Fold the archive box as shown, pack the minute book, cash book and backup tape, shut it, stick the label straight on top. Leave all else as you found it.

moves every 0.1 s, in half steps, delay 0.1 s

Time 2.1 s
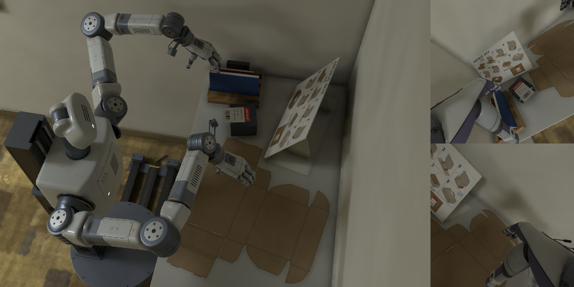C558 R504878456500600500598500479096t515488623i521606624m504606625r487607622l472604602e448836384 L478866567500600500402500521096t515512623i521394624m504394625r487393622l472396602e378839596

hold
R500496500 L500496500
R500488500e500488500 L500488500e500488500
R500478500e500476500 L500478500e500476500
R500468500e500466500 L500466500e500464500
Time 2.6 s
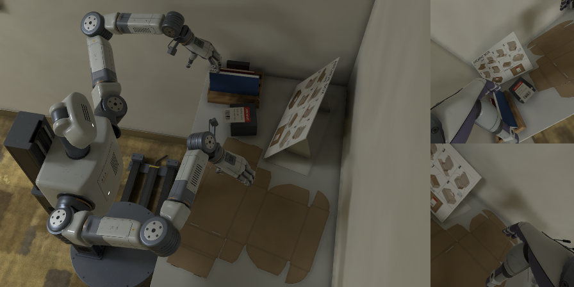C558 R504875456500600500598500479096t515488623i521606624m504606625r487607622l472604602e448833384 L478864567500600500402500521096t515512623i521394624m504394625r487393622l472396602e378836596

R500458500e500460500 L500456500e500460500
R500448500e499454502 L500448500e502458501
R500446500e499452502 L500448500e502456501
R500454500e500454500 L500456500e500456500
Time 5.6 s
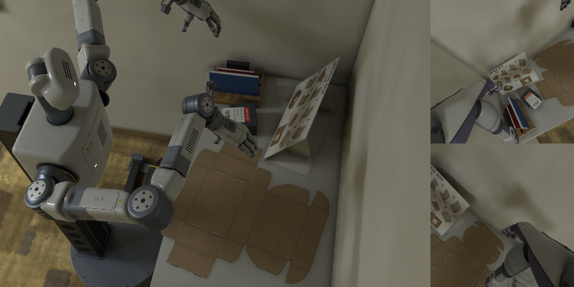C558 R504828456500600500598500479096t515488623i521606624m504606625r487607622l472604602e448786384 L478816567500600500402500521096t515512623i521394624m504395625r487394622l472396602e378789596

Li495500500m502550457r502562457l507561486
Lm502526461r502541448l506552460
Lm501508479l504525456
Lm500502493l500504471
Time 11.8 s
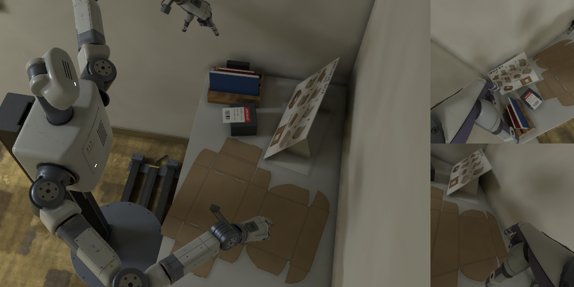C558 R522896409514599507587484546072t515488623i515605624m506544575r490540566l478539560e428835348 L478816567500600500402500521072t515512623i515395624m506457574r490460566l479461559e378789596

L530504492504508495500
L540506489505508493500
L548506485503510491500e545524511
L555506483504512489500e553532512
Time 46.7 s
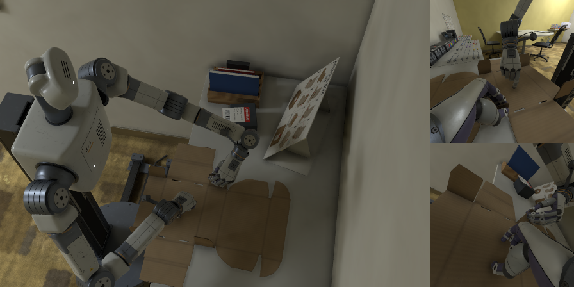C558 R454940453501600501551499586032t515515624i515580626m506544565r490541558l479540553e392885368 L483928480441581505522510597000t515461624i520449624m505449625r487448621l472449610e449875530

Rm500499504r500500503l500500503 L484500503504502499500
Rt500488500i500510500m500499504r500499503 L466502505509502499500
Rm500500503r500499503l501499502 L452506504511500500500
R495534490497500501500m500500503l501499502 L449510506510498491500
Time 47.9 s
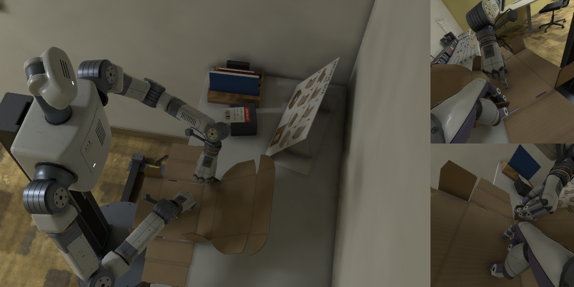C558 R454940453500600500551500586039t518512624i515590625m506543573r490540565l478540558e392885368 L468931482483598503522500598000t517461623i522448625m505449625r488450620l473451609e421883554

L485536507494500464500
L487536508492500463500
L491536507492500463500
L496534505493498470500
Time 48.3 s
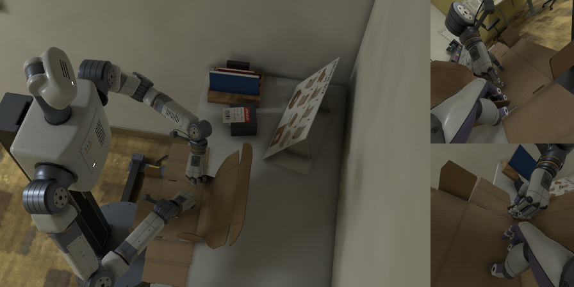C558 R454940453500600500551500586039t518512624i515590625m506543573r490540565l479540558e392885368 L465934482506600498523500597000t518460623i523447625m505449625r488450620l473451609e412883560

L502530505495498477500
R498532489 L507524505498498487500
L511518504500498494500
hold
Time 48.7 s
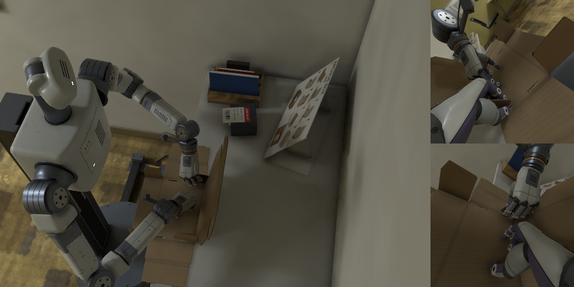C558 R454940453500600500551500586039t518513624i515590625m506543573r490540565l479540558e392885368 L463937482523597494522500597000t518460623i523447625m505449626r488450620l473451609e403882563

hold
L511518504500498500500
L509522505501496498500
L506530506499492496500
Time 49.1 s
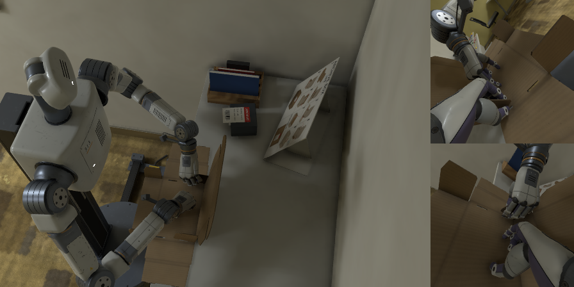C558 R454940453500600500551500586039t518512624i515590625m506543573r490540565l479540558e392885368 L463938482524597494522500598000t518460623i523447625m505449626r488449620l473451609e402882564

R496528488t497490500 L504532506500490494500
R491512490500492500500t497489500i500502500l500500501 L504532506499492496500
R483494494502486501500t498491499i500498497m500500501r500500501 L504530508501494498500
R475478500514484496500t500501494i501487484
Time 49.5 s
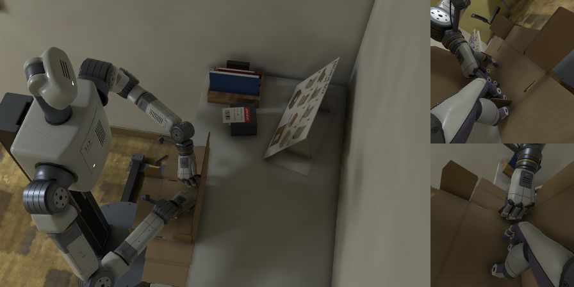C558 R452940452500600499548501588047t515506624i515593625m506543573r490540565l478539559e392884367 L462940482529596494518501598000t518460623i523448625m505449626r488449621l473450609e398882564

R470466507527484490500t501511484i501487483m500500501
R463466508531482490500t500510484i501490487 L506530508502498501500
R463466508531482490500t500508489i500497496
R466468507531482490500t500503496i500497499
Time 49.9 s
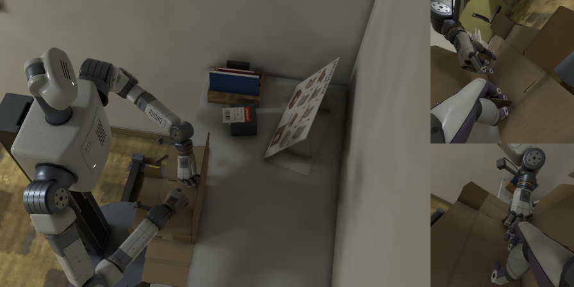C558 R446934454505599514538485591030t516515610i516577608m506543574r490540566l478540559e388882360 L462940482529595494517501599000t518460623i523449624m505449626r488449621l473450609e397882564

R466470507530484492500
R464470511531486490500t500504499i501493498m500500499r500500499l501500499
R459474513533488490500t500501500i500499500m500500501r500500501l501500500e480480472
R451482519534492488500i500501501m500500501r500500501e465492484
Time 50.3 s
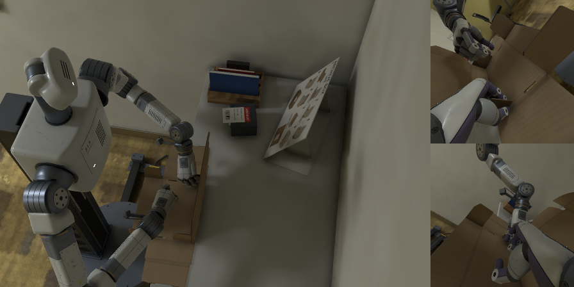C558 R438927456510593536526463589024t516519606i517573607m506543574r490540566l478539559e384876351 L462940482529595494517501599000t518460623i523449624m505449626r488449621l473450609e397882564

R445490525534498488500e439510500
R439498534533504490500
R436506537533510490500i500501500m500500499
R433510540533514490500
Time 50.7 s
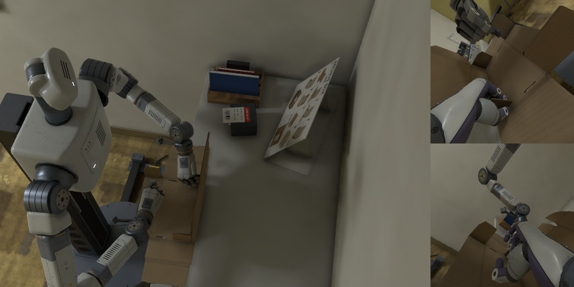C558 R426924462516581557520441578024t516519607i517574608m506543575r490540566l479539559e372877351 L462940482529595494517501599000t518461623i523449624m505449626r488449621l473450609e397882564

R432514542531516490500
R438526544529520489500
R451542544524524492500
R471564545514528496500e417508623
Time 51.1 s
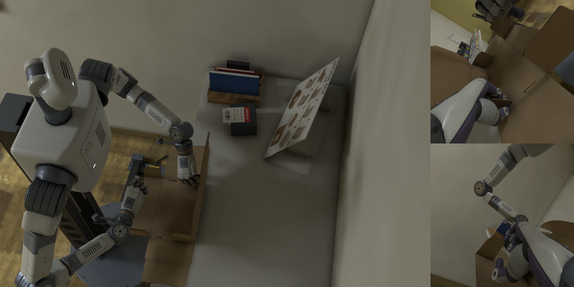C558 R411927472531562572524422557025t516519607i517575608m506543574r490540566l479539559e335884377 L462940482529595494517501599000t518461623i523449624m505449626r488449621l473450609e397882564

R494580540503530499500e453510617
R514580532497528501500e480512601
R526566522497520501500
R540538508497512501500
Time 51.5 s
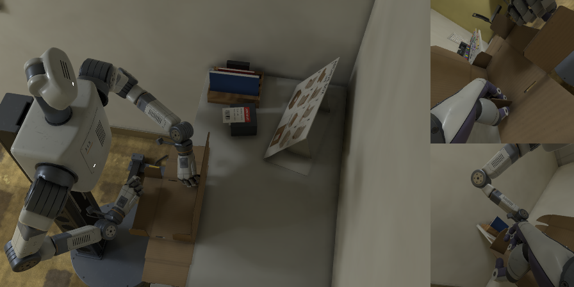C558 R410940478544559567533419549025t516519607i517575608m506543574r490540566l479539559e329886394 L462940482529595494517501599000t518460623i523449624m505449626r488449621l473450609e397882564

R547510498
R535476495
R518452498
R511442498e492490463
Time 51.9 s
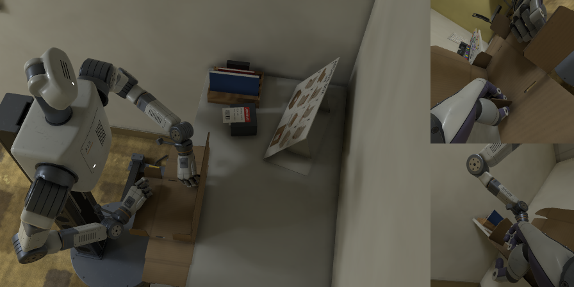C558 R417942479547560565536420548025t517519607i517575608m506543574r490540566l479539559e331888398 L462940482529595494517501599000t518461623i523449624m505449626r488449621l473450609e397882564

R520442498
R530444498
R540448495t499502498
R549458494
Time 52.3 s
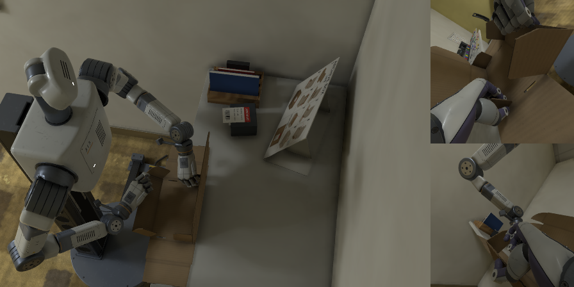C558 R420931478548560564536420548026t517517608i517575608m506543574r490540566l479539559e332887392 L462940482529595494517501599000t518461623i523449624m505449626r488449621l473450609e397882564

R553466493t499503498
R549478494t498503498
R538490494e535510478
R524498498t497503498e524506485
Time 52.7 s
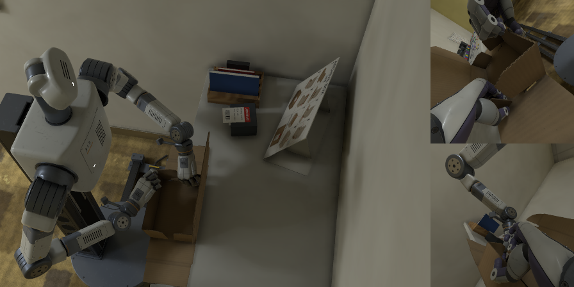C558 R429924477547560565536420548026t519518607i517575608m506543574r490540566l479539559e338889387 L462940482529595494517501599000t518461623i523449624m505449626r488449621l473450609e397882564

R513500498e511504493
Re503502499
hold
hold
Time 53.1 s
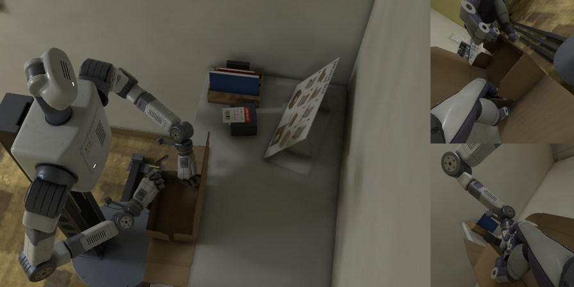C558 R431923476548560565535420548024t518520605i517575608m506543574r490540566l479539559e341890385 L462940482529595494517501599000t518460623i523449624m505449626r488449621l473450609e397882564

R507504498499498502500 L503530510502498494500
L501530509501498485500
R505504498498498499500t498500500 L497530509498498474500
L494532511497498465500
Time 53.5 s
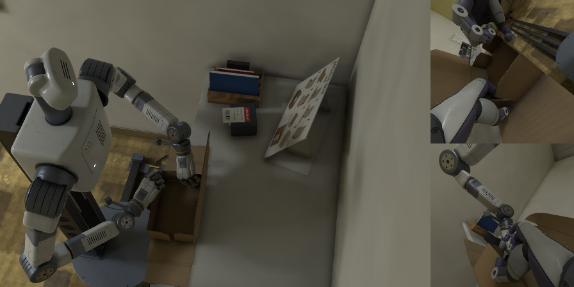C558 R432923476547560565536420548024t517520605i517575608m506543574r490540566l479539559e342890384 L462940482536593493516501599000t517461623i523449624m505449626r488449621l472450609e395882564

Rt499500500 L492532510498498463500e438494502
R504506499t499500500 L492532510497498465500e443494499
Rt499500500 L492532510498498470500
R502506501t500499500 L494530511500500477500
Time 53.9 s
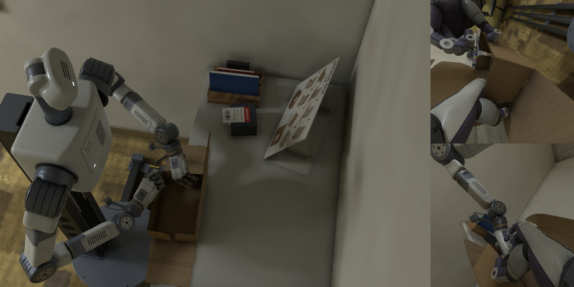C558 R432923476547560565535420549024t518520606i517575608m506543574r490540566l479539559e342890384 L462940482559580490515502599000t516462624i522450624m505449626r488449621l472450609e384880566

R486504497499498502500 L497530509
R468500489497498503500 L499530510503500497500
R456490461494494504500t500500501
R456480432490492505500
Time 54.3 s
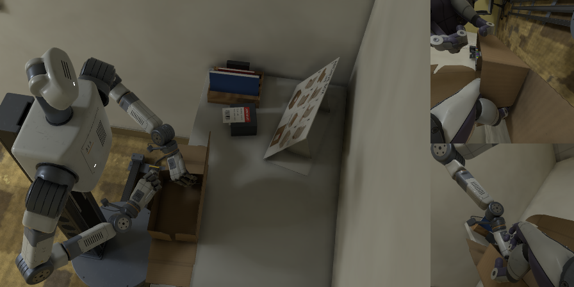C558 R426922472545562565535421551025t518519606i517575608m506543574r490540566l479539559e338886379 L462939483565576489515501599000t516462624i522450624m505449626r488449621l472450609e381879566

R458474413489490507500t499500501e493444387
R462474410488490509500
R467480412486488510500t499500500
R470486409484488509500
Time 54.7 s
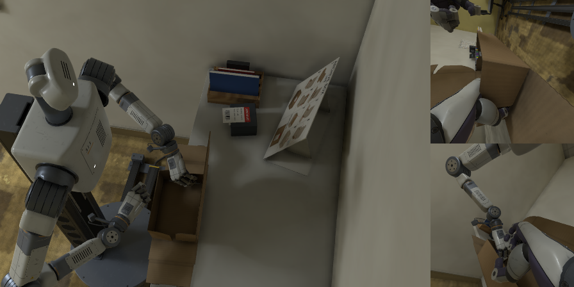C558 R417918456538568562535427559025t517519607i517575608m506543574r490540566l479539559e337877362 L462939483564576489515501599000t516462624i522450624m505449626r488449621l472450609e381880566

R480492406481486510500
R485498404479486512500e531416411
R492504402477486511500e537412418
R493506406480486510500e534416433
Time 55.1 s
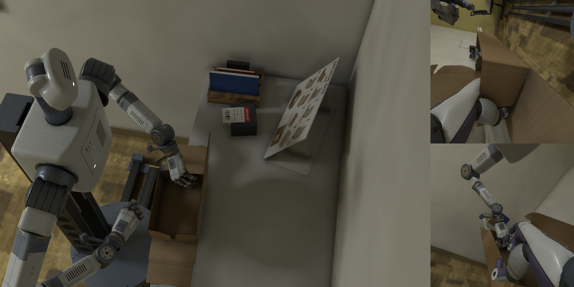C558 R412917433525580554533441573025t517519607i517575608m506543574r490540566l479539559e342856338 L462939483564576489515501599000t516462624i522450624m505449626r488449621l472450609e381880566

R494506421482486509500e527432452
R496504444485490507500
R499502472
hold
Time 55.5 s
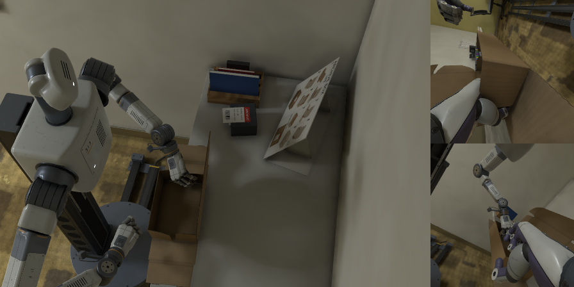C558 R410917420518586547530450581025t517519607i517575608m506543574r490540566l479539559e346846331 L462939483564576489515501599000t516462624i522450624m505449626r488449621l472450609e381879566

hold
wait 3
R505500504
hold
hold
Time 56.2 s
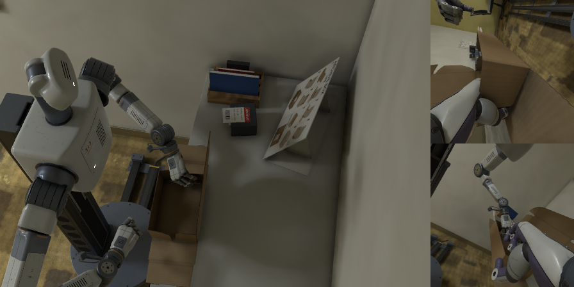C558 R410917420518586547530450581025t517519607i517575608m506543574r490540566l479539559e347845331 L462939483564576489515501599000t516462624i522450624m505449626r488449621l472450609e381879566

hold
Rt500500501i500501502m500500501
Rt501496508i499507510m500501512r500500503l500499501
Rt503486515i501519516m499510532r499501525l501496513
Rt498475515i503524513m498539546r496527550l499509537
Rt498475508i504518506m498559536r497553550l495541546
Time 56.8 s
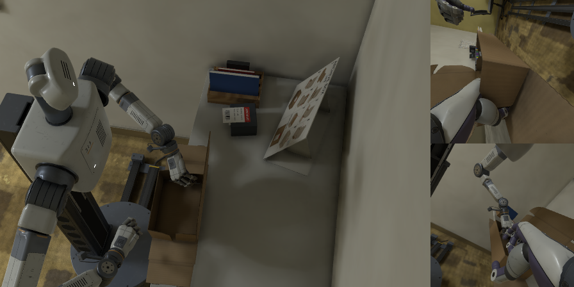C558 R410917420518586547530450581044t519510619i516590622m505548598r490539583l480536568e347845331 L462939483564576489515501599000t516462624i522450624m505449626r488449621l472450609e381879566

Rt499484501i503508501m499551516r498562527l491562529
Rt499494499i502504500m500523502l494553505
Rt499497499i502503499m500509499r501518498l499523495
Rm500503500r501506498l500510495
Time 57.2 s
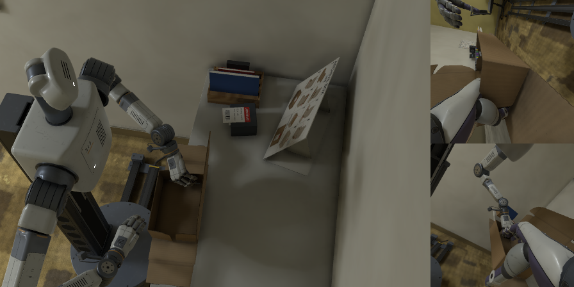C558 R410917420518586547530450581096t516489623i520605625m504603625r487603623l472598606e347845331 L462939483564576489515501599000t516462624i522450624m505449626r488449621l472450609e381879566

R504502499t499507501i500496501m500494500r500498499l500497501
R508506484503502499500t500516501i500490500m500487500r500489499l500495503
R513512462507504498500m500488500r500488500l500495503
R521518435512506496500t500505500i500493499m500495500r500489500l500494503
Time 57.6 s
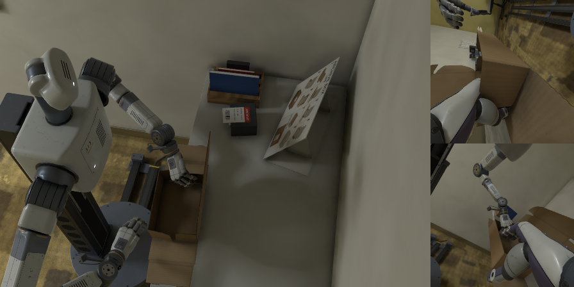C558 R411918418519586548531448580080t515500624i521594627m504595625r488598621l472597606e346845331 L462939483564576489515501599000t516462624i522450624m505449626r488449621l472450609e381879566

R530522413517508493500t500502500i500499499m500496500l500498501e464522523
R534524402518510491500i500498500l500497501e459542539
R532526401518510491500i500498500m500497500e463560551
R531534405517508493500e480574559
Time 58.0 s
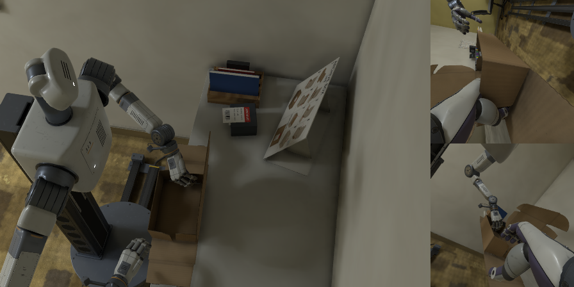C558 R417922400526578557532438571072t515504624i521591625m504590625r488590622l472592608e339850336 L462939483564576489515501599000t516462624i522450624m505449626r488449621l472450609e381880566

R532546416515508495500e508576549
R529566442510506497500l500499500e532572541
R525582471505502498500e547568535
R523576506l501500500e543558534
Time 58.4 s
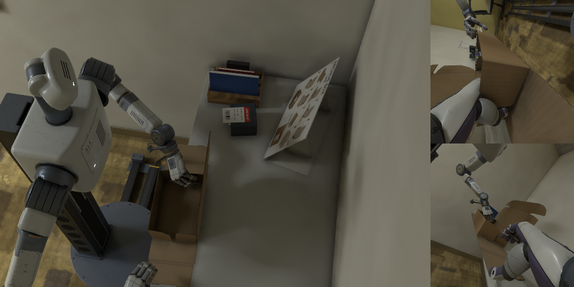C558 R423935384533570563532429563070t516504624i521589626m504589625r488590622l472591608e342868348 L462939483564576489515501599000t516462624i522450624m505449626r488449621l472450609e381879566

R525554532l500501500e531542528
R522516541e510518514
R517482538e492496499
R512448527497496501500e484474480
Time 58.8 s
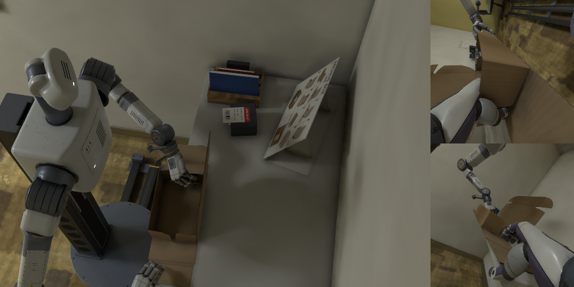C558 R426941390533570563532429563070t516504624i521589626m504589625r488590622l472592608e345873352 L462939483564576489515501599000t516462624i522450624m505449626r488449621l472450609e381880566

R512426521495490502500e489460464
R519416530490488505500t499501500e499452455
R525418543485486507500e513452451
R523428555482486509500t499502500e522456455
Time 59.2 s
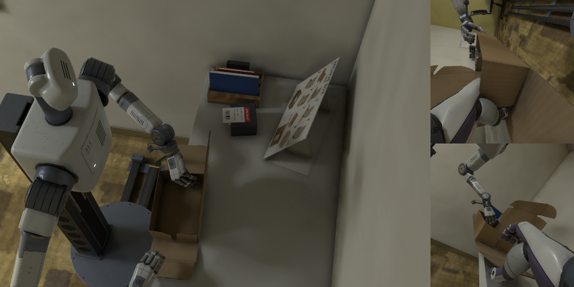C558 R429924397525576560529435570072t515503624i521589626m504589625r488590622l472592608e344863343 L462939483565576490515501599000t516462624i522450624m505450626r488449621l472450609e381879566

R519434566482486509500e531462460
R514444575480484508500t500503500
R512454581481484506500
R512460587479484505500
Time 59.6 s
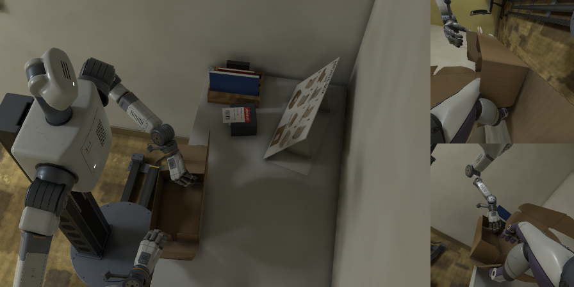C558 R431912411515585551523447582071t515503624i521589626m504589625r488590622l472592608e352857336 L462940483565576490515501599000t516462624i522450624m505450626r488449621l472450609e381880566

R511466589479486505500t500503501
R512476574485490505500
R511486553492494504500
R509494510497496501500
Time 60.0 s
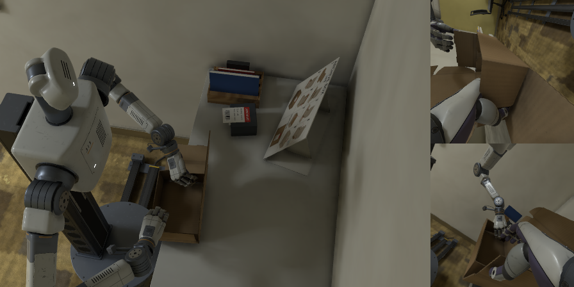C558 R433907426508591542518458589070t515504625i521589626m504589625r488590622l472592608e363861336 L462940483565576490515501599000t516462624i522450624m505450626r488449621l472450609e380880566

R509500467
R511506426500496500500t500502500
R515510402500494500500
R518510388500494500500
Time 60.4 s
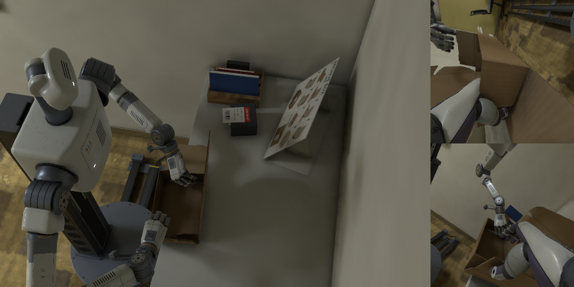C558 R434907416508591541516458589069t515505625i521589626m504589625r488590622l472592608e362858335 L462940483565576490515501599000t516462624i522450624m505450626r488449621l472450609e381880566

R517512385499494502500
R516516389499494502500t500499500e500476487
R515524391e505484491
R512532392500498500500
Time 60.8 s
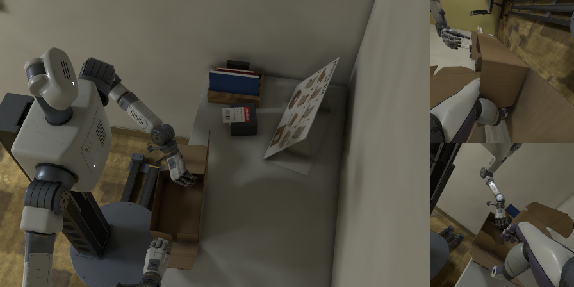C558 R436910392506590542512457590069t515506625i521589626m504589625r488590622l472592608e360852331 L462939483565576490515501599000t516462624i522450624m505450626r488449621l472450609e381879566

R512538394
R510532412
R507526437
R505516468
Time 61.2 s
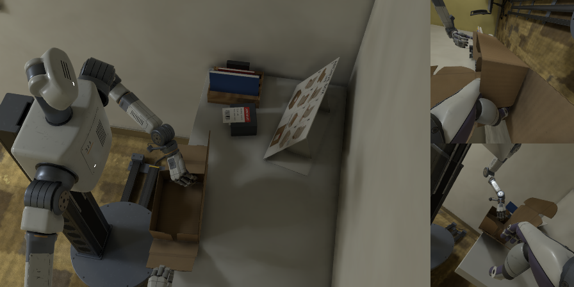C558 R438916372506590543512457589069t515505625i521589626m504589625r488590622l472592608e362853331 L462940483565576490515501599000t516462624i522450624m505450626r488450621l472450609e381879566

hold
hold
hold
R508514501497498501500
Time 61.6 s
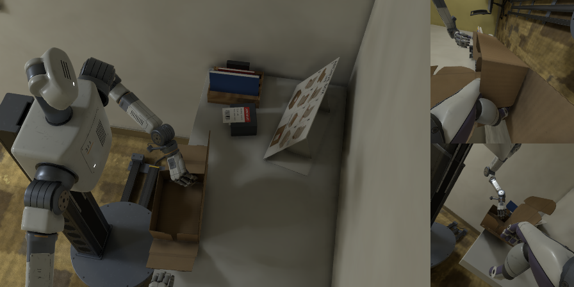C558 R438918369506590542512457590069t515505625i521589626m504589625r488590622l472592608e363853332 L462940483565576490515501599000t516462624i522450624m505450626r488449621l472450609e381879566

R510532501495498502500
R513550505491498501500
R517562506487498502500
R515566512480498503500
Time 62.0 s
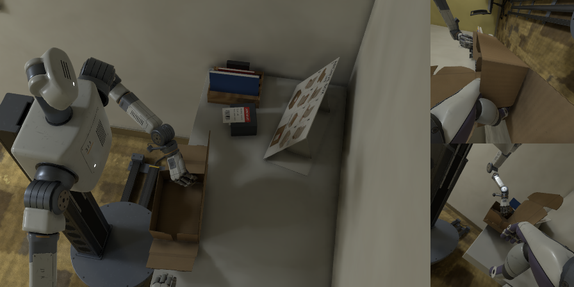C558 R440925369505592538510461592069t515505625i521589626m504589625r488590622l472592608e365857334 L462940483565576490515501599000t516462624i522450624m505450626r488449621l472450609e381879566

R510558519478498503500e516514508
R507524530498500499500
R508484539520500497500
R508456549524500498500
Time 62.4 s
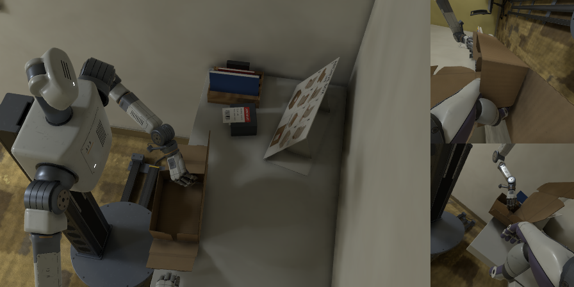C558 R441933374504594533510467594069t515505625i521589626m504589625r488590622l472592608e369861336 L462940483565576490515501599000t516462624i522450624m505450626r488449621l472450609e380880566

R509446560515500499500
R510444569
R510450574
R511458578
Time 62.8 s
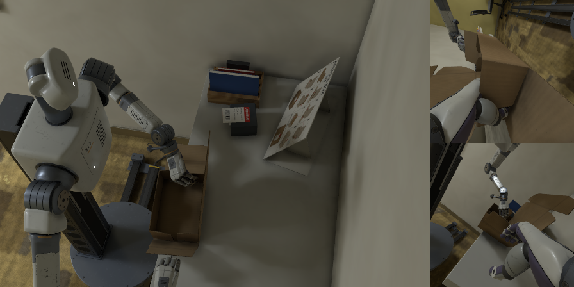C558 R442922386505591542510458590069t515505625i521589626m504589625r488590622l472592608e367861336 L462940483565576490515501599000t516462624i522450624m505450626r488450621l472450609e381880566

R511466582e510502501
R513474585
R513482585
R511486572506500500500
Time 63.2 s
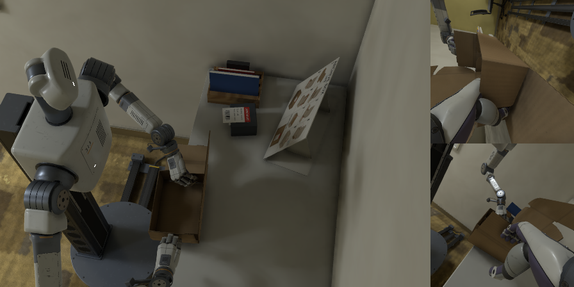C558 R444915406505591542510458590069t515505625i521589626m504588625r488590622l472592608e370863338 L462940483565576490515501599000t516462624i522450624m505450626r488450621l472450609e381879566

R511490555511500500500t500498500i500501500m500503501r500501500l500501500
R508498545513500498500
R507508547511500500500
R509516548506500500500m500502500
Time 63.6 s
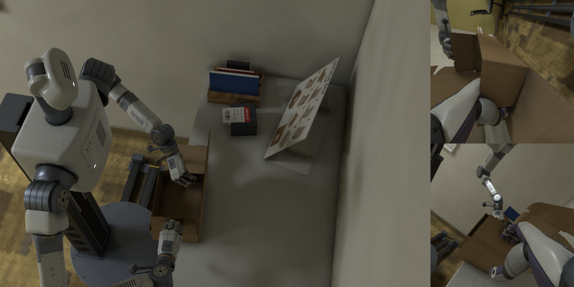C558 R445914416505587549509451587071t515503625i521588626m504590626r488591622l472593608e371868342 L462940483565576490515501599000t516462624i522450624m505450626r488450621l472450609e381879566

R508522549
R508532545i500503499m500503499
R507544541500500500500t500498500i500501500m500502500l500499500
R507554530506500500500t500503500i500497500m500499500
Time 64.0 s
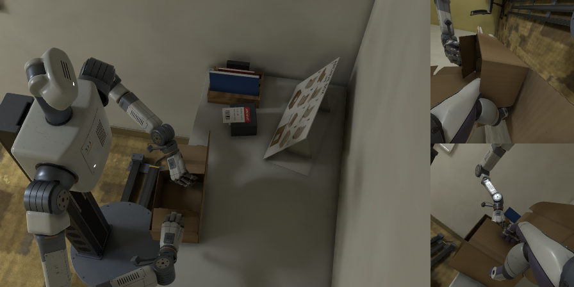C558 R446919424505586550509450586072t515503625i521590625m504589625r487591622l472593608e373872346 L462940483565576490515501599000t516462624i522450624m505450626r488450621l472450609e381879566

R505554521511500500500t501510500i500493500m500496500r500493500l500494501
R504540512498500499500t501521499i500489500m500493500e506510513
R504524508480500502500t502529496i500484499m500490499r500493500l500494501
R504516508471500503500t501521498i500489500m500492499
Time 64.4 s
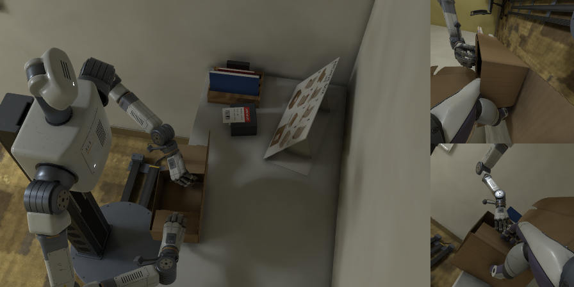C558 R447927427506586551509449585060t515510625i521584625m504586625r488585622l472587609e374878352 L462940483565575489515501599000t516462624i522450624m505450626r488450621l472450609e381879566

R505514510473500503500t500510500i500495500m500497500
R504512512475500504500t500501500i500501500m500502500 L497528508
R503512510478500503500t499496500i500504500m500505501
R502514507478500503500
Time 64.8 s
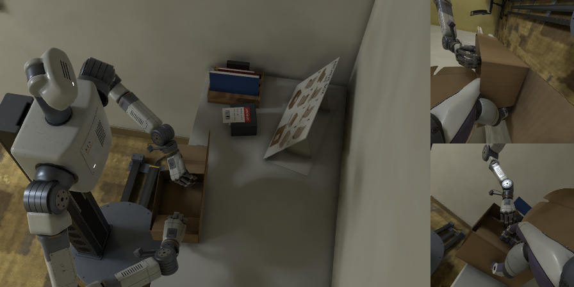C558 R447930428504595532510467594056t515512624i521582625m504583625r488582622l472584609e379874348 L462940483565575489515501599000t516462624i522450624m505450626r488450620l473450609e381879566

R503512503478500503500t500506500i500494500m500494501r500494500l500494500
R504510499478500503500i500492500m500492500r500492500l500492500
R503508499478500503500
R503508499480500502500t500507499i500495499r500495500l501496500
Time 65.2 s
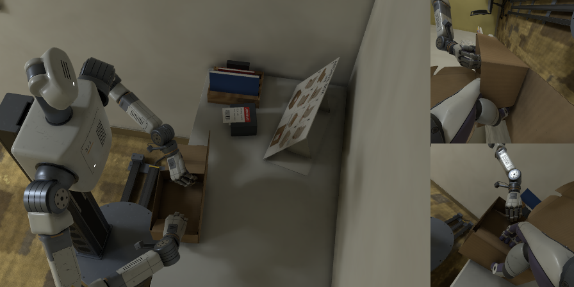C558 R447932427502598517510482598050t515514625i521578625m504579625r488576622l472577609e383873348 L462940483565575489515501599000t516462624i522450624m505450626r488450620l473450609e381879566

R503508499484500503500t501507499m500497499
R503506499484500503500i500496500m500497500r500499500l500497500
R503504499482500502500t501506500i500496500m500496500r500499500
R503504499484500503500i500495500l500498500
